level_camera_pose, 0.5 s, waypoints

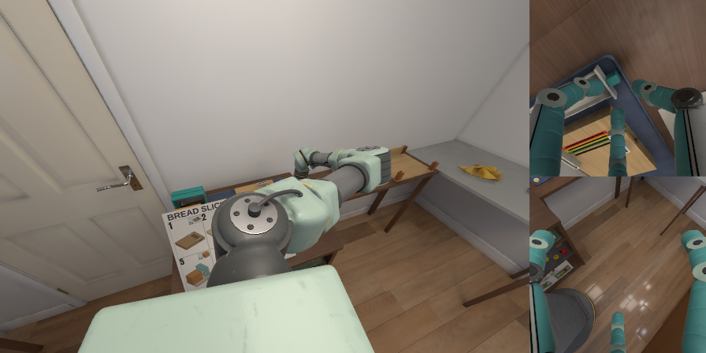R 412 300 -75, 38 67 64, 67 28 -69, 142, tips 0 -82 147, 71 41 147, -71 41 147. L 153 635 584, 0 100 0, 33 0 -94, 36, tips 0 26 147, 23 -13 146, -23 -13 146. Base. Head 80 40. Camera 709, 0 65 76, 100 0 0
R603575231538567564567528431142t500500500i500500500m500500500 L538659396500600500533500406036t500500500i500500500m500500500 B500500500 E500500

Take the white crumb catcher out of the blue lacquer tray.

L540665395500600500533500406036t500499500i500500501m500500501 B500500499
